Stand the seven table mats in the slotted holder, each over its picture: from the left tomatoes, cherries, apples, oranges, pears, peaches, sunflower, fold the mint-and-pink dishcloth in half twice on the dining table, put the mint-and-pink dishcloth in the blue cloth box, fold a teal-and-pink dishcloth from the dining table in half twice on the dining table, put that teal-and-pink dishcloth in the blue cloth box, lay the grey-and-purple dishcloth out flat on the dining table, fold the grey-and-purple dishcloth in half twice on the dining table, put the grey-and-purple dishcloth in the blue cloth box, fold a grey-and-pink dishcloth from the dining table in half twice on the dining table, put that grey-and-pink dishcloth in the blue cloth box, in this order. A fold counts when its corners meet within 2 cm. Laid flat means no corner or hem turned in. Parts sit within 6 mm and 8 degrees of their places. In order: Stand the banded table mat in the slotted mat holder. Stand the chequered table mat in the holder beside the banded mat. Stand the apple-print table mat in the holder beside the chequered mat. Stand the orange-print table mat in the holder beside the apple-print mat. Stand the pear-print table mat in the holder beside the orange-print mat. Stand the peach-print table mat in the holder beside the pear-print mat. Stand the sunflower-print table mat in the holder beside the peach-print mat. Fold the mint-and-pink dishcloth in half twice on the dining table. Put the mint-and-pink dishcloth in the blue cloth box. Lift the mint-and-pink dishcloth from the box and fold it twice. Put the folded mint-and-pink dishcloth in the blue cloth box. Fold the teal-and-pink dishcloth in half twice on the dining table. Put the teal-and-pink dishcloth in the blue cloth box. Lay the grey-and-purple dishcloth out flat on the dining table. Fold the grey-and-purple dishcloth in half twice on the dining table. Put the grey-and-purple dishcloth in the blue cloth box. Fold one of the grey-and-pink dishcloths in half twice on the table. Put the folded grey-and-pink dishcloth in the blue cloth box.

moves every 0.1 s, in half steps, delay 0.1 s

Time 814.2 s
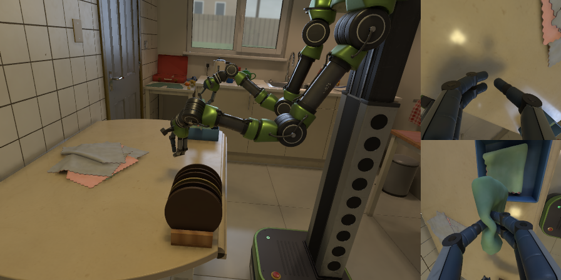C521 R496586610466594499594534502001t500488646i512506648m488506647e605579585 L471611497486597520443476578010t500514646i512487647m488487647e575572469

R486496512500502500500
R471496527500504500500
R457496539
R441494553500506500500
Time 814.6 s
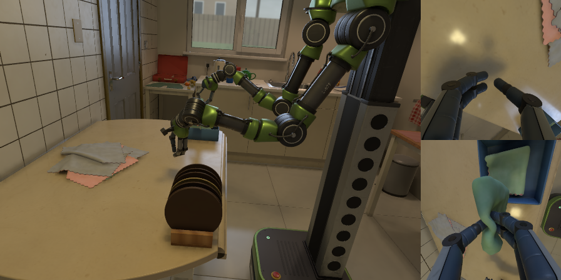C521 R492586614466594499594534500001t500488646i512506648m488506647e600578587 L471611497486597520443476578010t500514646i512487647m488487647e575572469

R432494560
R428498562502506500500
R428500560502506500500
R431504550502506498500
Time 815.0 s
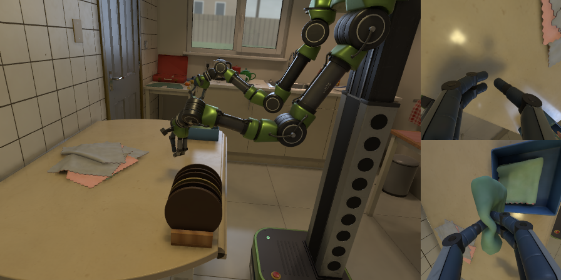C521 R478586626467594501594533497001t500488646i512506648m488506647e588573593 L471611497486597520443476578010t500514646i512487647m488487647e575572469

R434506542500506496500 L502498498
R437512537500506496500
R440518531500504496500
R450528526500504496500
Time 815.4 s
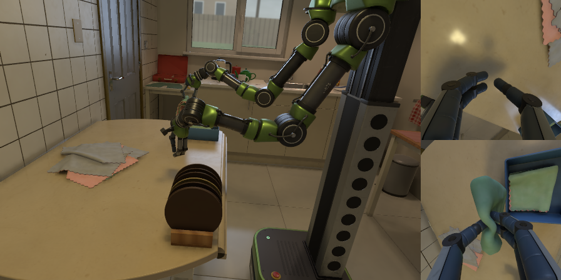C521 R468588632470595501595530494000t500489646i512506648m488506647e578567598 L471611497486597520443476578010t500514646i512487647m488487647e575572469

R464538518500502496500
R487548510500502496500
R508550503
R531546498502502504500
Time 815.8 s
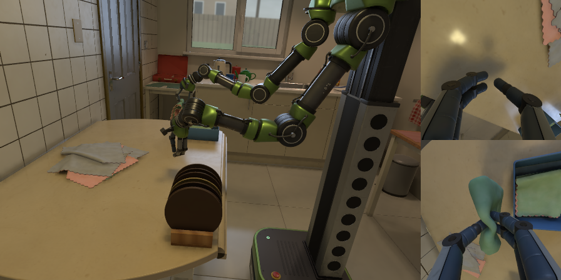C521 R465597634472596502596528493000t500489646i512506648m488506647e575565599 L471611497486597520443476578010t500514646i512487647m488487647e575572469

R545540495501500508500
R553532494501500510500
R557528497501500508500
R555528495499500506500
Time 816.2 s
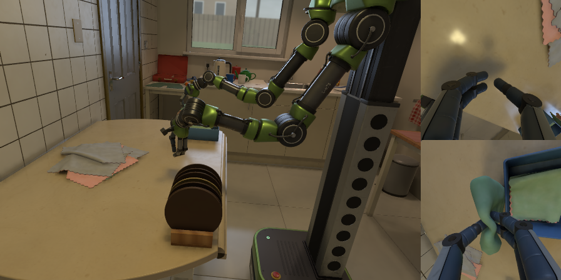C521 R473603634467594502594533493000t500489646i512506648m488506647e584571596 L471611497486597520443476578010t500514646i512487647m488487647e575572469

R553528496499500506500
R551528496
R551530496
R547530496
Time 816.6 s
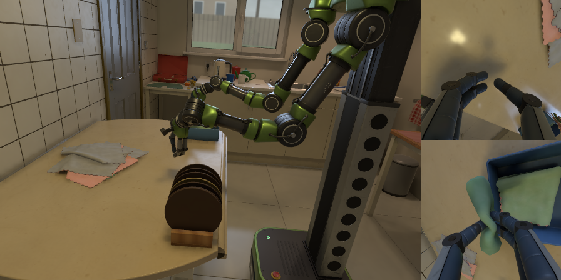C521 R482608633465594502594535493000t500489646i512506648m488506647e593575593 L471611497486597520443476578010t500514646i512487647m488487647e575572469

R545530495500500498500
R541532497500500496500
R539530497501500494500
R537532496499500492500
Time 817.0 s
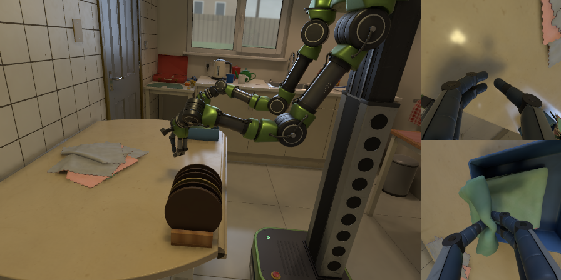C521 R488613633467594502594533493000t500489646i512506648m488506647e599577591 L471611497486597520443476578010t500514646i512487647m488487647e575572469

R535530496499500490500
R532530498499500490500
R529526497499500490500
R524524499499500490500
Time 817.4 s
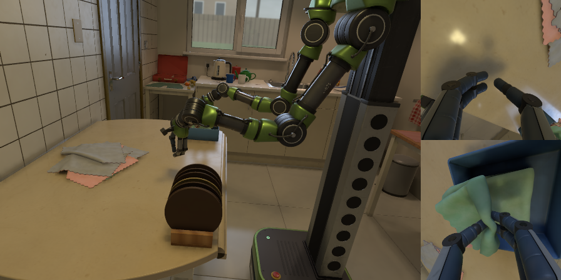C521 R493619632472596501596528493000t500489646i512506648m488506647e602578590 L471611497486597520443476578010t500514646i512487647m488487647e575572469

R523524497499500488500
R523522497499500488500
R518520498499500490500
R514514498501500492500
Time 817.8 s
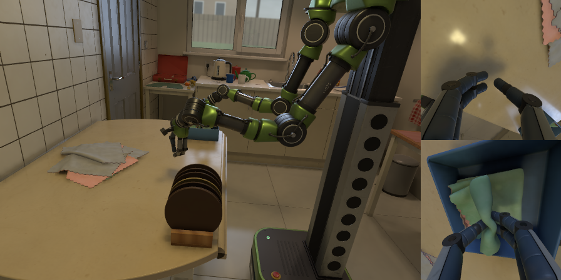C521 R497623632479598501597521493000t500489646i512506648m488506647e602578590 L471611497486597520443476578010t500514646i512487647m488487647e575572469

R510508499501500494500
R506504499
hold
hold
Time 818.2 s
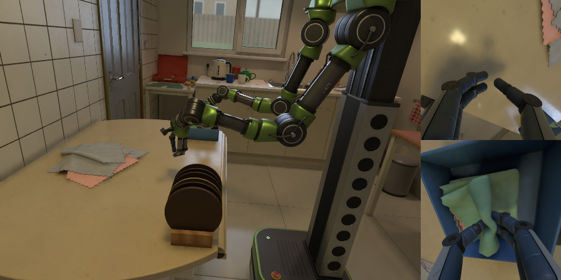C521 R498624632482598501598519493000t500489646i512506648m488506647e602578590 L471611497486597520443476578010t500514646i512487647m488487647e575572469

hold
R504498498
R506500499500500498500
R512502499499500494500
R514504502499500490500
R516506502499500488500
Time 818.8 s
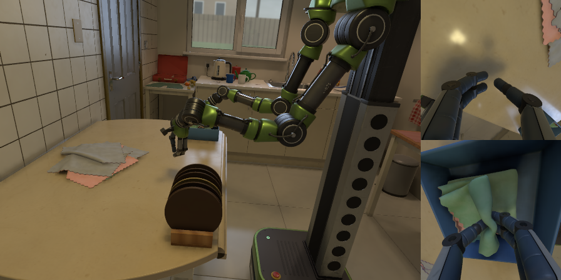C521 R499625632483599501598517493000t500489646i512506648m488506647e602578590 L471611496486597520443476578010t500514646i512487647m488487647e575572469

R516510500499500488500
R514510500499500488500
R512510499499500490500
R508510499499500490500
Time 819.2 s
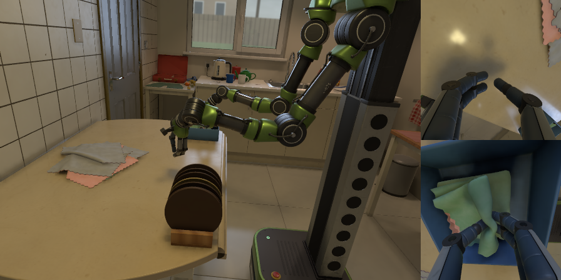C521 R502627632491600500599509493000t500489646i512506648m488506647e601577590 L471611497486597520443476578010t500514646i512487647m488487647e575572469

R508510497499500490500
R506508499499500492500
R506506499501500494500
hold
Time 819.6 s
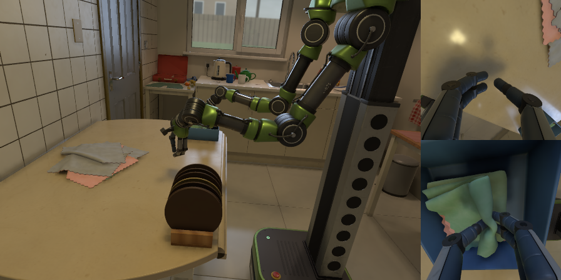C521 R503629632496600500600504493000t500489646i512506648m488506647e599577591 L471611497486597520443476578010t500514646i512487647m488487647e575572469

hold
hold
hold
R500500500500502500500
R500504500500506498500
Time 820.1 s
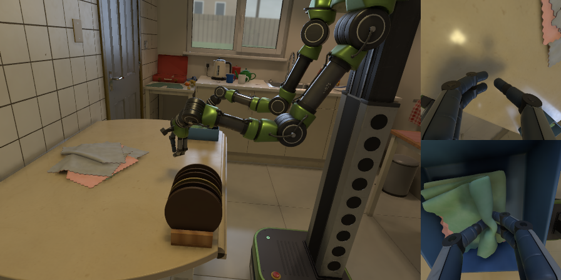C521 R503629632497600500600503493000t500489646i512506648m488506647e599577591 L471611497486597520443476578010t500514646i512487647m488487647e575572469

R500506502498508498500
R500506502498510496500
R498506502500510498500
R498506500500510498500
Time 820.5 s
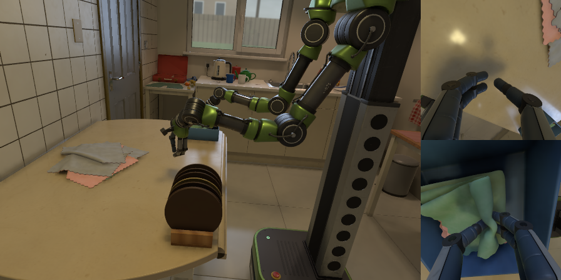C521 R503630632499600500599501487000t500489646i512506648m488506647e598577591 L471611497486597520443476578010t500514646i512487647m488487647e575572469

R498506500500510498500
R496504502500510498500
R494504501500510498500
R492504501500510498500
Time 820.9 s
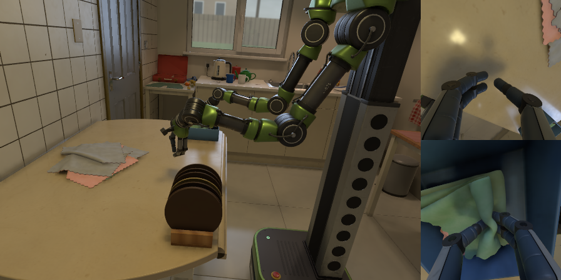C521 R502631633500600500598500482000t500489646i512506648m488506647e597576591 L471611497486597520443476578010t500514646i512487647m488487647e575572469

R492502501500510500500
R492500501500510500500
R492500501500510500500
R492500501500510500500
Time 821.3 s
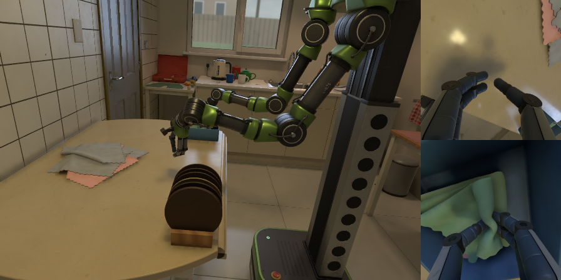C521 R500632633501600500597499476000t500489646i512506648m488506647e595576592 L471611497486597520443476578010t500514646i512487647m488487647e575572469

R494500501500510500500
R496500502
R498500500500504500500
hold
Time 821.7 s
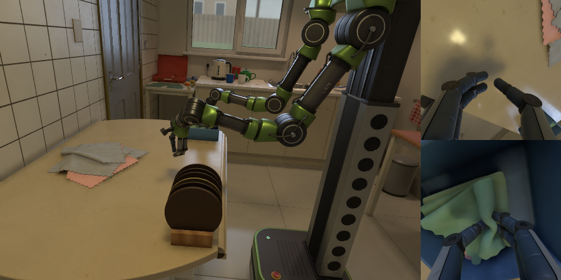C521 R499632633501600499596499472000t500489646i512506648m488506647e594575592 L471611496486597520443476578010t500514646i512487647m488487647e575572469

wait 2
R502496500
R502492500502496502500
R502482500502490504500
R502476500502486504500
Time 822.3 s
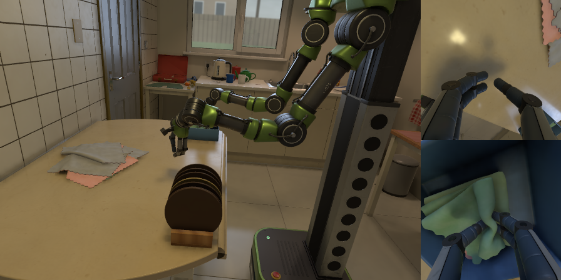C521 R499631633500600500596500472000t500489646i512506648m488506647e595575592 L471611497486597520443476578010t500514646i512487647m488487647e575572469

R500466500501482506500
R494460501501482506500
R486456502500484504500
R475452503500488502500
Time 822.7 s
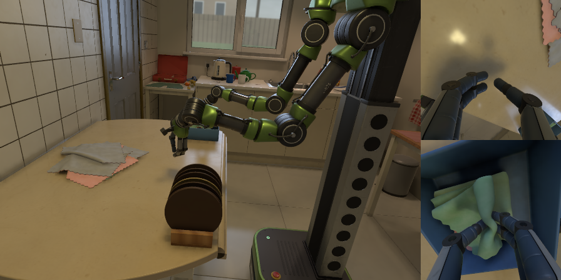C521 R498626634497600501598503482000t500489646i512506648m488506647e595575592 L471611497486597520443476578010t500514646i512487647m488487647e575572469

R469450502500490502500
R468448502500490502500
R468448502500492502500
R466450502500492500500
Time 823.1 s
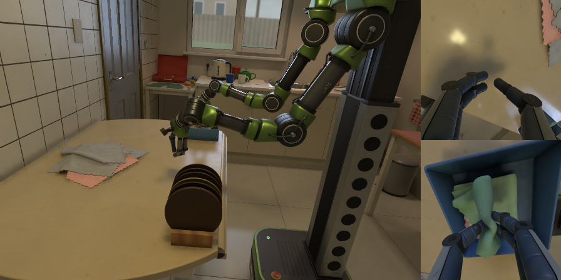C521 R492617634496600500599504489000t500489646i512506648m488506647e589573595 L471611497486597520443476578010t500514646i512487647m488487647e575572469

R462454501
R457458503500496500500
R457460503
R457460503500498500500
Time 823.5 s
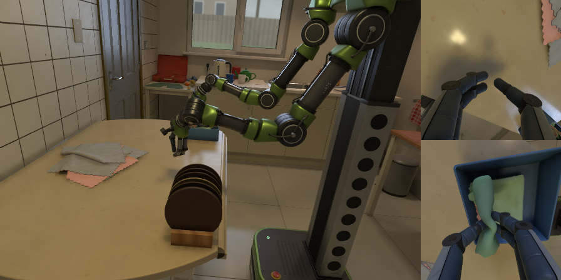C521 R486610635496600500600504492000t500489646i512506648m488506647e582569597 L471611497486597520443476578010t500514646i512487647m488487647e575572469

R457460503
R459464503500498498500
R468472502
R478478499
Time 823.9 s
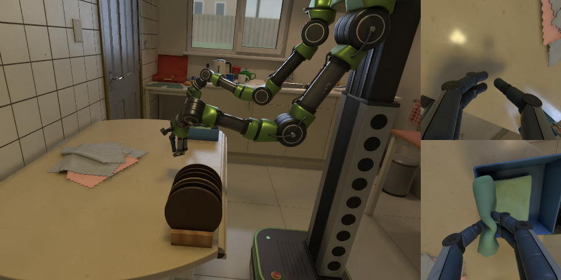C521 R478604636497600500600503493000t500489646i512506648m488506647e575565600 L471611497486597520443476578010t500514646i512487647m488487647e575572469

hold
hold
R500496500
hold
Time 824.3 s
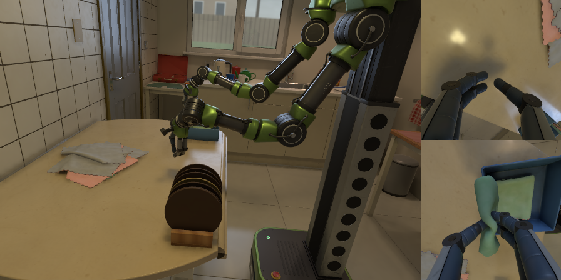C521 R476602636497600500600503493000t500489646i512506648m488506647e573564600 L471611497486597520443476578010t500514646i512487647m488487647e575572469

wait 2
R502498496
R503498494
R501500490
R499500488
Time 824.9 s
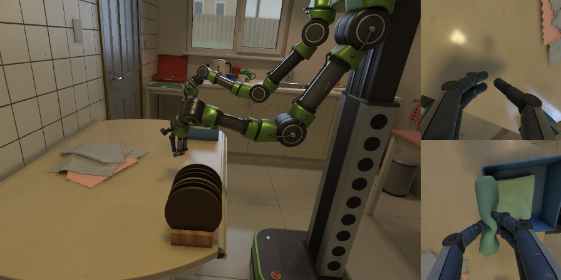C521 R476602635497600500600503493000t500489646i512506648m488506647e573564600 L471611497486597520443476578010t500514646i512487647m488487647e575572469

R499504488
R499506490
R502510496
R504512500
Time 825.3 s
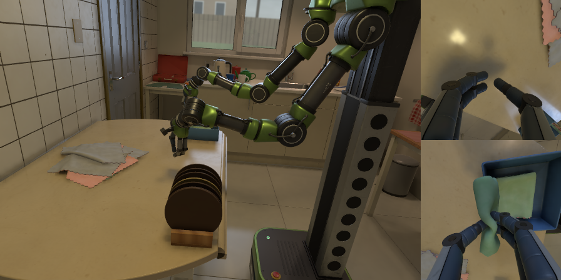C521 R475604634497600500600503493000t500489646i512506648m488506647e573564599 L471611497486597520443476578010t500514646i512487647m488487647e575572469

R505514507
R507514511500500502500
R508514513
R508514513500500502500
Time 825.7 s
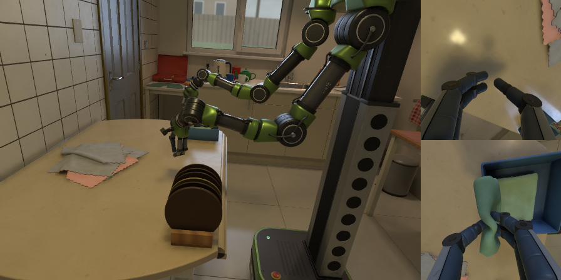C521 R476607636496600500600504493000t500489646i512506648m488506647e574564600 L471611497486597520443476578010t500514646i512487647m488487647e575572469

R508514513
R506514513502498502500
R509514511502498504500
R511514509
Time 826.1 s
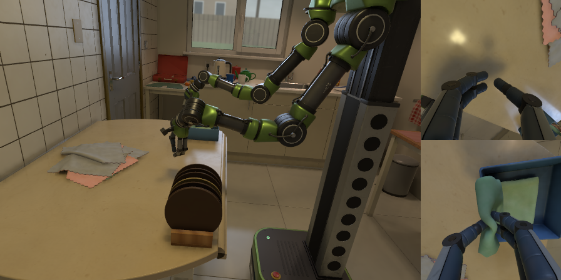C521 R477609638495600500600505493000t500489646i512506648m488506647e576565600 L471611497486597520443476578010t500514646i512487647m488487647e575572469

R513514510500500504500
R511514509500500504500
R511514507502500504500
R511514505502500504500
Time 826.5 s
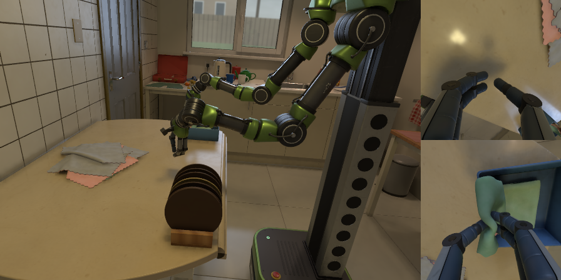C521 R479612639493600500600507493000t500489646i512506648m488506647e578566600 L471611497486597520443476578010t500514646i512487647m488487647e575572469

R509510505
R508506503
hold
hold
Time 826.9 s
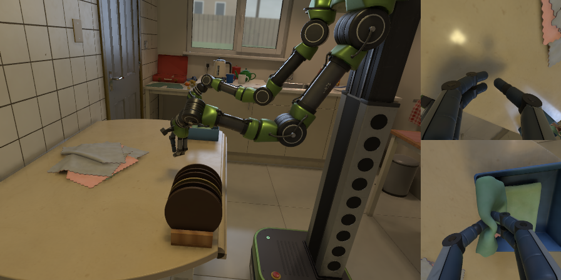C521 R480614640492600501599508493000t500489646i512506648m488506647e579567600 L471611497486597520443476578010t500514646i512487647m488487647e575572469

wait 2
R506500499500500502500
R510502499500500504500
R518506500499502506500
R524510501501502508500
